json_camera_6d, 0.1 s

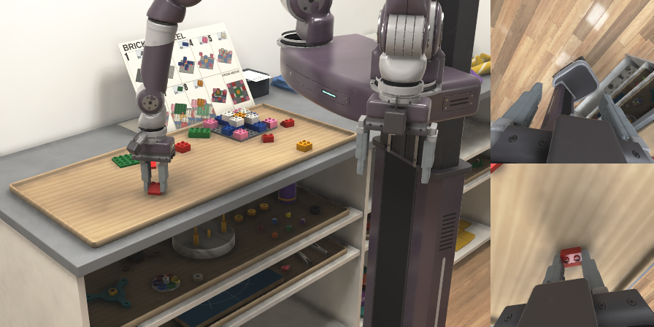R -220 53 1659, 0 92 40, 98 7 -17, 30. L 245 10 1120, 1 92 39, -94 -13 32, 94. Base. Camera 742, -1 -92 -40
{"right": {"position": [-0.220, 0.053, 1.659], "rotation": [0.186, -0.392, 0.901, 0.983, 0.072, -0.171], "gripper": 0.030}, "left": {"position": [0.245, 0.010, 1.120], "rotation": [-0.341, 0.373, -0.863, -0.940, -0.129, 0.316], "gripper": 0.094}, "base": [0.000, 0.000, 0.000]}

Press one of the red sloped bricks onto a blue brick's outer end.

{"right": {"position": [-0.217, 0.029, 1.655], "rotation": [0.185, -0.391, 0.901, 0.983, 0.073, -0.171], "gripper": 0.000}, "left": {"position": [0.245, 0.010, 1.120], "rotation": [-0.341, 0.372, -0.863, -0.940, -0.130, 0.316], "gripper": 0.094}, "base": [0.000, 0.000, 0.000]}
